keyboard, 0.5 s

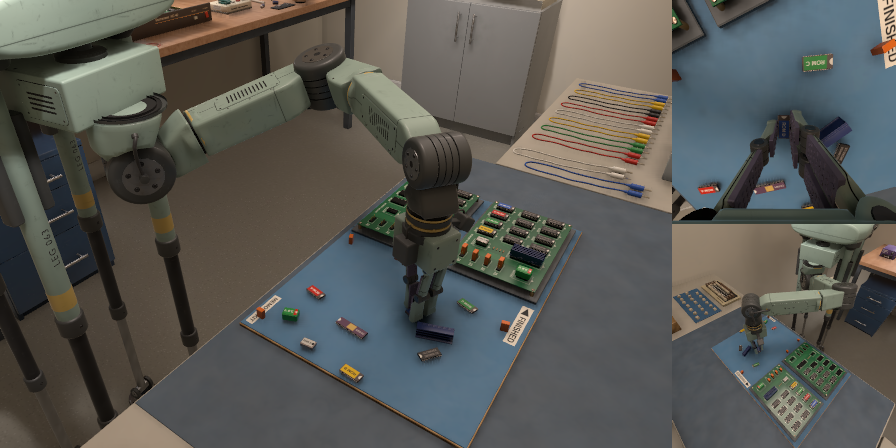R 130 556 599, 0 100 0, 54 0 -84, 15. Base. Camera 585, 0 56 83, 100 -1 0

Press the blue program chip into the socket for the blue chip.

> r25 w3 x15
